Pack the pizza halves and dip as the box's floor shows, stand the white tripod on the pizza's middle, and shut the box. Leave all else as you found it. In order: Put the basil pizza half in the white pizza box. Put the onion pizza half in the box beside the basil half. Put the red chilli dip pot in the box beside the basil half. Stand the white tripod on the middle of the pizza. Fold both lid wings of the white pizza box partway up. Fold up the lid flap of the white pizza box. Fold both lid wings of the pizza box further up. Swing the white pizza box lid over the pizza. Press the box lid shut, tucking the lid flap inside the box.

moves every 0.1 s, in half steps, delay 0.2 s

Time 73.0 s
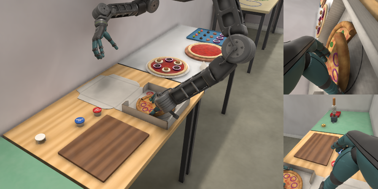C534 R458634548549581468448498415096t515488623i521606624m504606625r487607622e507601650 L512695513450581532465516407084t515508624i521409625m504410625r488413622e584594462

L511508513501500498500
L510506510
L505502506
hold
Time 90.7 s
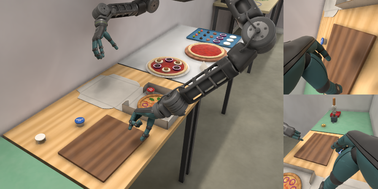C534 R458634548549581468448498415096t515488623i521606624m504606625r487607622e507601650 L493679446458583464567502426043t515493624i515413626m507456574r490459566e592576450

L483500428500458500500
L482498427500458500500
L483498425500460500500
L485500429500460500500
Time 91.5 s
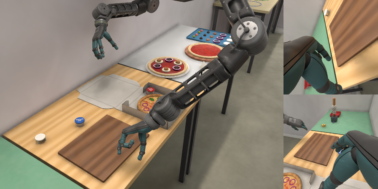C534 R458634548549581468448498415096t515488623i521606624m504606625r487607622e507601650 L487679416485583447597502475043t515493624i515413626m507456574r490459566e581576445

L485504429499460502500
L487516443499468502500
L490524460500478500500
L494520481500488500500
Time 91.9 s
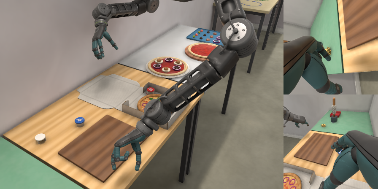C534 R458634548549581468448498415096t515488623i521606624m504606625r487607622e507601650 L485679402500583444600502503043t515493624i515413626m507456574r490459566e572578445

hold
hold
hold
hold
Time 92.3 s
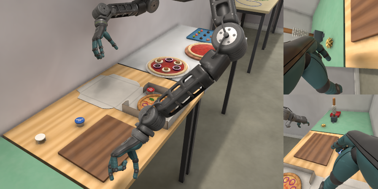C534 R458634548549581468448498415096t515488623i521606624m504606625r487607622e507601650 L484683398504583444599502511043t515493624i515413626m507456574r490459566e569581447

L500500500 B500500497
B500500488
B500500475
B501500461
B501500448
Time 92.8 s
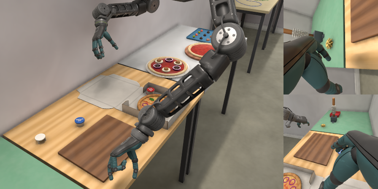C534 R457634549549581468447498415096t515488623i521606624m504606625r487607622e508601650 L482683398504583444600502509043t515493624i515413626m507456574r490459566e568581446

B501501437
B500501429
B501500423
B501500419
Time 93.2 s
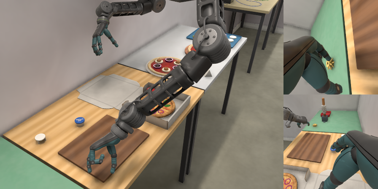C534 R455634560543581461434498425096t515488623i521606624m504606625r487607622e523601652 L456683408495583444600502494043t515493624i515413626m507456574r490459566e545581441

B501501417
B501501418
B501500422
L499500502500500500500 B500500429
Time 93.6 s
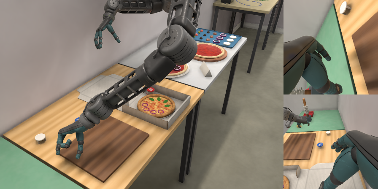C534 R456634577533581452419498441096t515488623i521606624m504606625r487607622e543601652 L422683429482583447596502471043t515493624i515413626m507456574r490459566e516581441

B500501438
B500501448
L498498499 B501500460
B501500474
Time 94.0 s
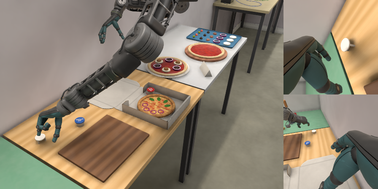C534 R459634591524581446409498458096t515488623i521606624m504606625r487607622e558601648 L398683452473583451589502454043t515493624i515413626m507456574r490459566e494581446

B500500488
hold
hold
hold
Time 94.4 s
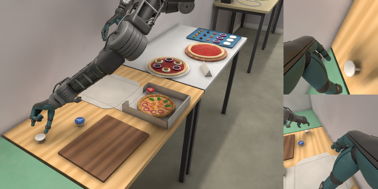C534 R461634596520581445407498464096t515488623i521606624m504606625r487607622e562601647 L391683461470583453585502448043t515493624i515413626m507456574r490459566e488581448

hold
hold
hold
L492514504500492500500
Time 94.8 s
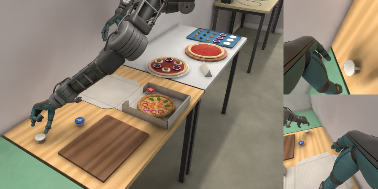C534 R460634596520581445407498463096t515488623i521606624m504606625r487607622e561601647 L391683461470583453586502448043t515493624i515413626m507456574r490459566e488581448

L485532507500482500500t500495500i500504500r500500499
L485550511500480500500t500501500i500499500r500500501
L487558508500482500500t500496500i500504500r500500499
L493556502t500501500i500499500r500500501
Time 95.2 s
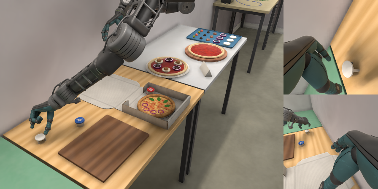C534 R460634596520581445407498463096t515488623i521606624m504606625r487607622e561601647 L388688462474583450590502456040t515491624i515415626m507456574r490459565e485585454

L498546503500496500500
L501526498
hold
hold
